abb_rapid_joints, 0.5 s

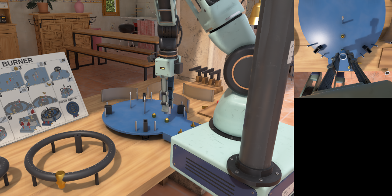R joints -34 33 -58 126 42 42 104, 395 -103 106, 0 -2 -100, 39 -92 1, 26. Torso joints 379. Base. Camera -264 520 462, 73 -59 -34, -62 -78 0
MoveAbsJ [-33.7,33.3,-57.8,126.2,42.0,42.4,104.1], vmax, fine, tool0;
g_MoveTo 26.0;
Set_torso [378.8];
Set_base [0.0,0.0,0.0];

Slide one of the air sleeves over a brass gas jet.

MoveAbsJ [-31.4,34.1,-55.4,126.5,44.2,41.4,102.1], vmax, fine, tool0;
g_MoveTo 0.0;
Set_base [0.0,-0.2,0.0];
